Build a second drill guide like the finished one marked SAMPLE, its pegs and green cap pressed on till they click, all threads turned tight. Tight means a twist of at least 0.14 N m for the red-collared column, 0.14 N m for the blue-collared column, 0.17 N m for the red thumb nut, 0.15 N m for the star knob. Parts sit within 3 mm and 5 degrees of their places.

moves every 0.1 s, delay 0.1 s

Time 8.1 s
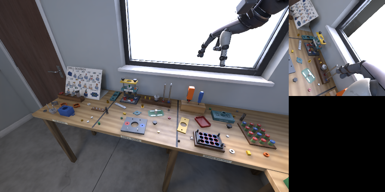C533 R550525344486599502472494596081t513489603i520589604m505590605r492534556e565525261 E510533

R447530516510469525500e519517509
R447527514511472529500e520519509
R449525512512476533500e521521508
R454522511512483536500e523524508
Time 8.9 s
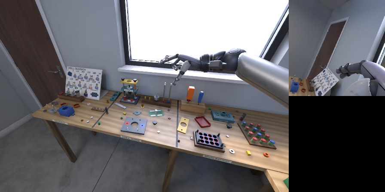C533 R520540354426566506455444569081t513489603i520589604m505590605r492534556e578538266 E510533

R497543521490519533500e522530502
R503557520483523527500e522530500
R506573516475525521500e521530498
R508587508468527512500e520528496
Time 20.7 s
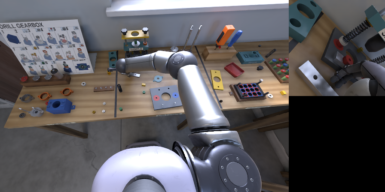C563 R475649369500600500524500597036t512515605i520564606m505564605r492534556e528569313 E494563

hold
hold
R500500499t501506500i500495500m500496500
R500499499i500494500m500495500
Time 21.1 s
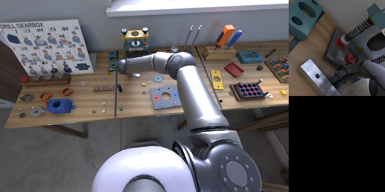C563 R475650370500600500524500597036t512515605i520564606m505564605r492534556e528570314 E494563

R500498499i500494500m500495500
Rt500506500i500494500m500495500
Rt500506500i500494500m500495500
Rt500506500i500494500m500495500
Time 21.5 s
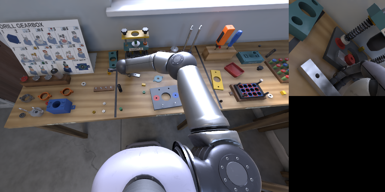C563 R475650369500600500524500597023t513521605i520556606m505557605r492534556e528570313 E494563

Rt500506500i500493500m500495500
Rt500502499i500497499m500499500
Rt500507498i499496499m500498499r500500499
Rt501512496i499495498m500497498r500500497
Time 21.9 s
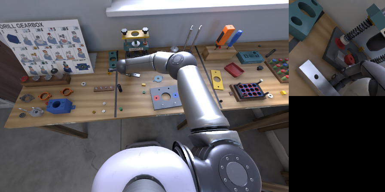C563 R475649369500600500524500597019t512522605i521553606m505554606r492534556e528570313 E494563

hold
Ri499494498m500495498
Rr500500498
R500498499t502510498r500500498
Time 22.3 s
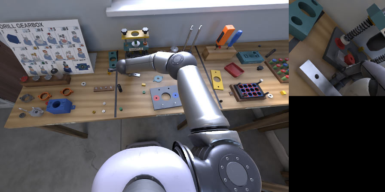C563 R475650369500600500524500597018t512524604i521553606m506555605r492534553e528570313 E494563

R500491498500502500500
R502483497500504500500r500500498
R508477491500511500500
R516476483500518500500r500500498
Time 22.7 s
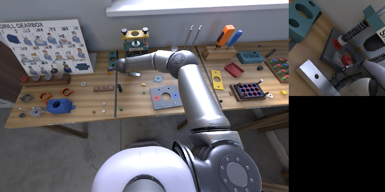C563 R475647369500600500526500596018t513523605i520553606m506554605r492534551e528568313 E494563

R524477475500527500500
R529480470500534500500r500501498
R531483468500539500500e511490500
R531486468500542499500e510496500
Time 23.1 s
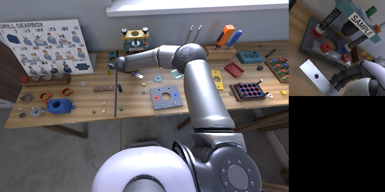C563 R483640362499600500553500585018t513523605i520553606m506554605r492534549e532563313 E494563

R531489468500543499500e509498500
R530491469500544499500r500501499
R529492469500545499500
R528492470499546500500
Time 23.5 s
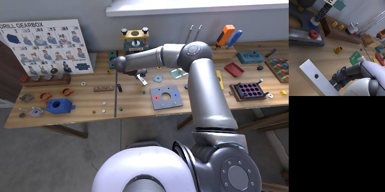C563 R492637352500600501586500552018t513523605i520553606m506554605r492535548e535561313 E494563

R528493470499546500500e512499500
R528493471499546500500e514495499
R528493471499546499500e513489498
R528493471500546499500e516487497
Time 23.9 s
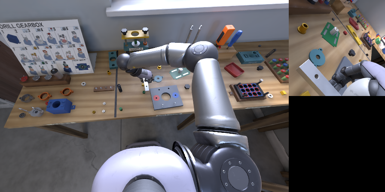C563 R501635343499600500600501504018t513523605i520553606m506554605r492536547e539561313 E494563

R528493471500546499500e521491497
R528493471500546500500e529495496
R528493471499546500500e535497494
R529493470499545500500
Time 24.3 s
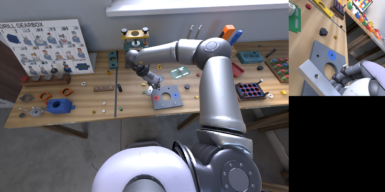C563 R509633335500600501592501461018t513523605i520553606m506554605r492536547e546557312 E494563

R530494469499544500500
R531494468500544500500
R532496466499543499500
R533498465499540499500
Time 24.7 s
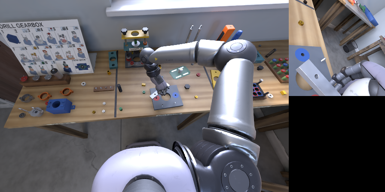C563 R520631325499600501558501418018t513523605i520553606m506554605r492536547e559556309 E494563

R530503467499535500500
R526508472500528500500
R517516480500519500500
R509521489500512500500
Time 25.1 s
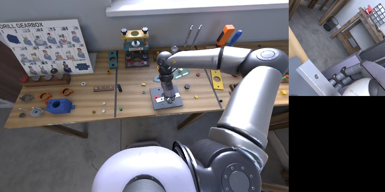C563 R530632315500600500524500403018t513523605i520553606m506554605r492536547e574556302 E494563

R503518495
hold
R500504499
hold
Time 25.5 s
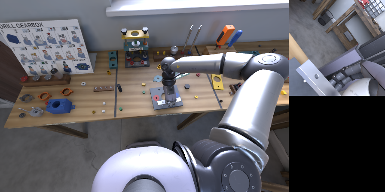C563 R531638313500600500516500401018t513523605i520553606m506554605r492536547e578559300 E494563

hold
hold
R499500499499500499500
R499501498499501499500
R499502498498501499500
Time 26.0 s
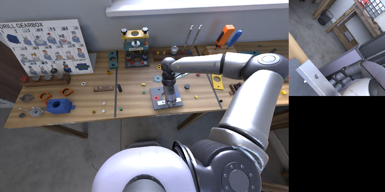C563 R531638313500600500516500401018t513523605i520553606m506554605r492536547e578559300 E494563

R500503497498502499500
R500504498
R500505498
R499507499
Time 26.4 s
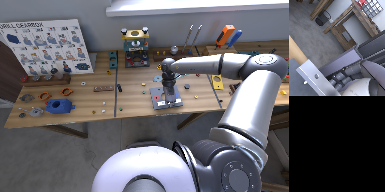C563 R532639313501600498515498401018t513523605i520553606m506554605r492536547e577560300 E494563

R499510499
R499514499
R499516499
R499512499
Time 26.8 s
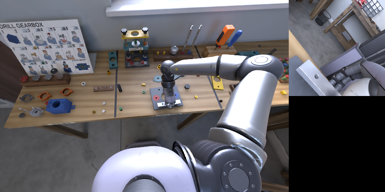C563 R532643313501600498514498401018t513523605i520553606m506554605r492536547e576561301 E494563

R499507499
hold
hold
hold
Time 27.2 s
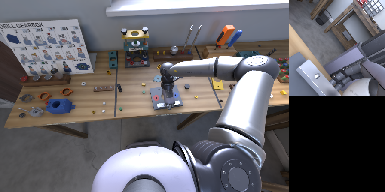C563 R532645313501600498514498401018t513523605i520553606m506554605r492536547e576563302 E494563

Rt501506499i499497499m499498499
Rt499500500i500499500m500499500
Rt500498500i500501500m500502500
Rt500497500i500503500m501503500
Rt500496500i500504500m500504500
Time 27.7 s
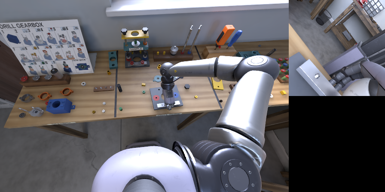C563 R532645313501600498515498401020t513522605i521554606m506555605r492536547e576563302 E494563

Rt500492500i500509500m500508500r500499502
Rt500489500i500509500m500508500r500499504
Rt500489500m500506500r500499504
Rt500491499r500499505
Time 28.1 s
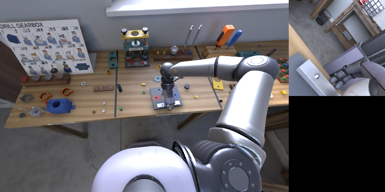C563 R532645312501600498515498401032t513517605i520562606m506562605r492535549e576563302 E494563

Rt500496499m499501500r500499504
R500494500t500502500r500499504
R501484501500498500500t500504501
R506476506500494500500
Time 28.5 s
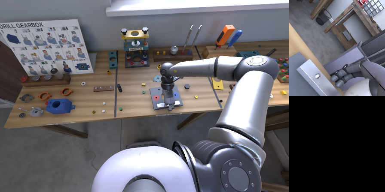C563 R532645312501600498514498401042t513510604i520565606m505565605r492534554e576563302 E494563

R514474514500489500500t500502500i499499499
R523476524500482500500
R532480533500475500500
R537484538500469499500
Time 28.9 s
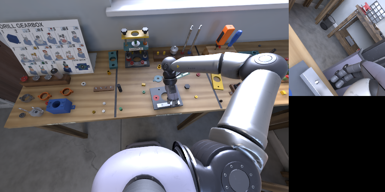C563 R535638316501600498524498403038t513514605i520564605m505565605r492533555e577559301 E494563

R539488539501464499500
R539490539501462499500
R539491538501461500500e502496498
R538492538500460500500e505498496
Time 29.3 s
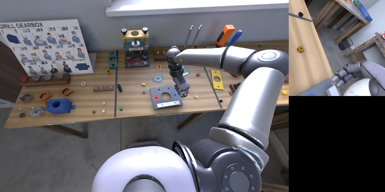C563 R548634329501600499557498418038t513514604i519564605m505565605r492533555e576556300 E494563

R538493537500459500500e507496494
R537494537501459500500e508495493
R537494537501459500500e511494490
R537494538501459500500e513497489
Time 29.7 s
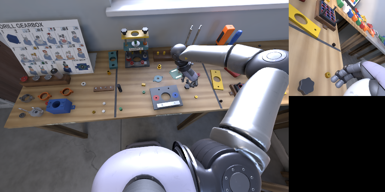C563 R560632341501600499587499450038t513514604i519564605m505565605r492533555e578555299 E494563

R538494538500459500500
R540495539500460500500
R541497541500462500500
R541500540501465500500
